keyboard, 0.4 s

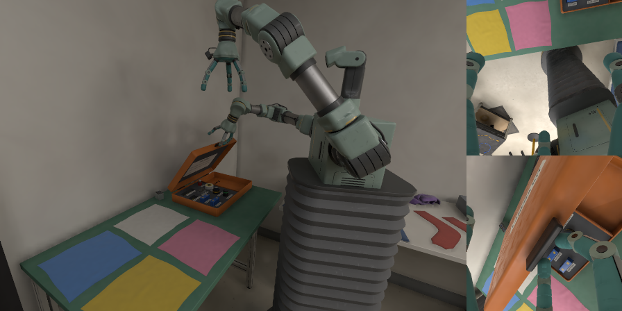R -63 283 1219, -40 89 22, 78 45 -43, 77, tips 0 -92 142, 20 12 147, -21 12 147. L -27 -14 812, 0 100 0, 15 0 99, 142, tips 0 82 147, 71 -41 147, -71 -41 147. Base. Camera 622, 1 28 96, 100 -4 0

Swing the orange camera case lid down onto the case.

R> a25 w14 z6 thumb 0 -7 -5 B -28 10 0.0
